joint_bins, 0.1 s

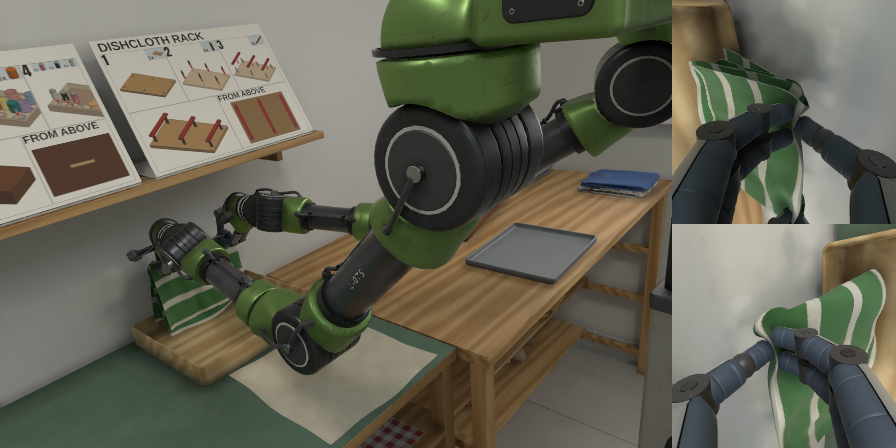R joints -24 51 43 -75 -20 -106, 901 57 187, 74 5 -67, -67 -5 -74, 0, tips 0 -17 144, 12 -1 145, -12 0 145. L joints 3 36 70 27 -20 154, 888 227 187, 74 -8 -67, 67 -7 74, 0, tips 0 16 144, 12 -1 145, -12 1 145. Torso joints 567. Base. Camera -205 624 635, 72 -60 -35, -67 -73 -12

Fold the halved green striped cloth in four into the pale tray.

128 128 128 128 128 128 0 128 128 128 128 128 128 128 128 128 128 128 128 128 128 128 0 128 128 128 128 128 128 128 128 128 128 128 128 128
